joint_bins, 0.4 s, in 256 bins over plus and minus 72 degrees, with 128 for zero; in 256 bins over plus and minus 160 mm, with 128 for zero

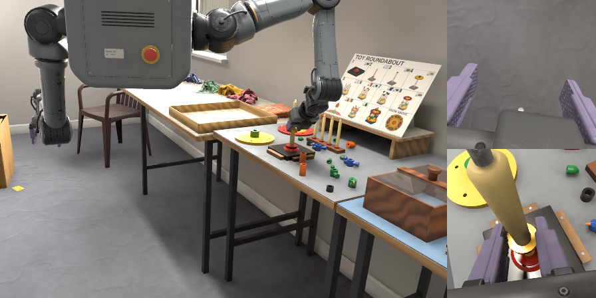R joints 151 62 103 119 67 1 -95, 245 -548 908, 76 13 -64, 17 -99 -1, 31. L joints 7 4 23 93 4 -87 -28, 479 454 755, 21 11 -97, 1 -99 -11, 94. Torso joints 410. Base. Camera -1173 -177 1300, 94 -7 -32, -6 -100 4

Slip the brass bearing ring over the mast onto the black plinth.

127 142 136 118 120 126 124 0 128 128 128 128 128 128 128 255 128 128 128 128
